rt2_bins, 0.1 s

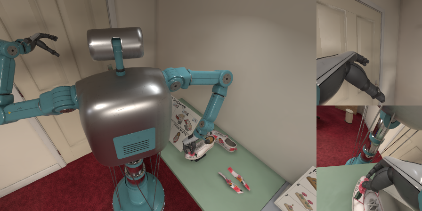R -108 -343 121, -27 -6 -96, 47 86 -19, 4, tips 15 34 125, 16 62 125, 7 44 69. L 397 275 689, 28 -76 -59, -91 -2 -41, 96, tips 15 12 123, 21 -106 124, 4 -106 125. Base. Camera -606 71 1038, 71 -27 -65, -34 -94 2

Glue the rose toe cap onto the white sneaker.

0 128 128 128 128 128 128 240 128 128 128 128 129 128 128 128 128 128 128 128 128 128 128 0 128 128 128 128 128 128 128 128 128 128 128 128
